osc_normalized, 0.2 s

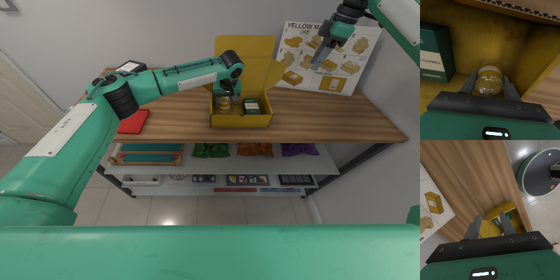R 667 -374 1100, 0 14 -99, -94 34 5, 44. L 697 -73 905, 26 1 -97, -1 100 1, 57. Base. Head 0 52. Camera 132 -3 1355, 61 0 -79, -1 -100 0

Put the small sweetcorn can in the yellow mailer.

[0.000, 0.000, 0.000, 0.000, 0.000, 0.000, 0.20, -0.001, -0.002, -0.007, 0.000, 0.000, 0.000, 0.15, 0.000, 0.000, 0.000, 0.000, 0.000]
